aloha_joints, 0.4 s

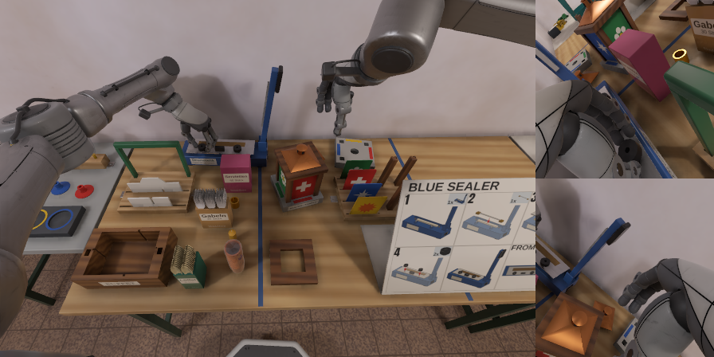R joints 85 61 -65 113 -111 76 -117, 583 -114 323, 0 0 -100, 98 19 0, 64, tips 12 11 134, 26 91 135, 7 91 136, -11 43 71. L joints 67 40 -61 49 115 -78 -84, 736 251 84, 0 0 -100, 14 99 0, 28, tips 15 -29 134, 26 -74 135, 7 -73 135, -11 -46 61. Torso joints 760. Base. Head 2 50. Camera 134 3 654, 63 3 -77, 4 -100 0
[1.168, 0.694, -1.072, 0.858, 2.003, -1.353, -1.472, 0.27, 0.015, -0.029, 0.134, 0.026, -0.074, 0.135, 0.007, -0.073, 0.135, -0.011, -0.046, 0.061, 1.491, 1.073, -1.141, 1.977, -1.938, 1.328, -2.049, 0.62, 0.012, 0.011, 0.134, 0.026, 0.091, 0.135, 0.007, 0.091, 0.136, -0.011, 0.043, 0.071, 0.760, 0.000, 0.000, 0.000, 0.041, 0.878]

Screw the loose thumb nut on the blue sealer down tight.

[1.099, 0.907, -1.194, 1.312, 1.842, -0.863, -0.749, 0.27, 0.015, -0.028, 0.133, 0.026, -0.072, 0.135, 0.007, -0.074, 0.135, -0.011, -0.045, 0.062, 1.490, 1.075, -1.142, 1.978, -1.939, 1.327, -2.048, 0.62, 0.012, 0.010, 0.134, 0.026, 0.091, 0.135, 0.007, 0.091, 0.136, -0.011, 0.043, 0.070, 0.761, 0.000, 0.000, 0.000, 0.041, 0.878]
